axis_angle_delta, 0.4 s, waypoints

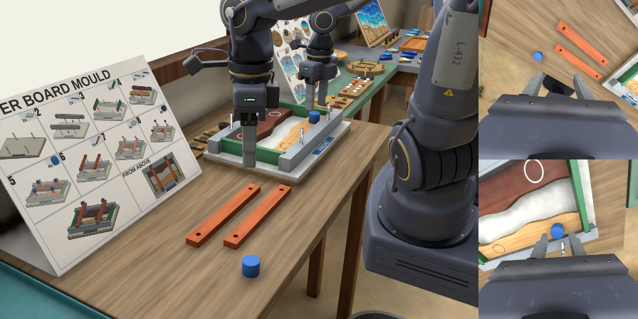R 411 -217 99, 0 0 -100, -26 -97 0, 42. L 330 299 192, 0 0 -100, 48 -88 0, 62. Base. Camera 5 892 515, 45 -77 -45, -86 -50 0

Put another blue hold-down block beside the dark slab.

right position: 3.8 -5.7 3.2; rotation: 0.28 0.93 -0.25 0.1; gripper: 4.2
left position: 0.0 0.0 0.0
base: 0.0 0.0 0.0
